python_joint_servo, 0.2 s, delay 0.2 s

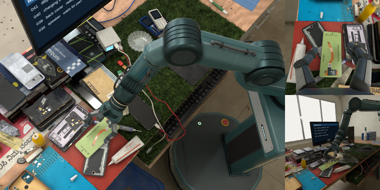R joints 14 -9 67 95 -65 -32 105, 647 32 67, 52 43 -74, 72 -69 11, 71, tips 0 -43 122, 10 42 123, -10 42 123. Torso joints 728. Camera 601 328 955, -12 -43 -89, -99 7 10
arm.servo_j([0.250, -0.154, 1.167, 1.656, -1.132, -0.556, 1.839])
arm.gripper.move(0.071)
arm.move_thumb(0.000, -0.043, 0.122)
arm.move_index(0.010, 0.042, 0.123)
arm.move_middle(-0.010, 0.042, 0.123)
torso.move(0.728)

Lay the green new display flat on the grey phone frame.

arm.servo_j([0.248, -0.152, 1.187, 1.643, -1.122, -0.560, 1.825])
arm.gripper.move(0.067)
arm.move_thumb(0.000, -0.040, 0.122)
arm.move_index(0.010, 0.040, 0.123)
arm.move_middle(-0.010, 0.040, 0.123)
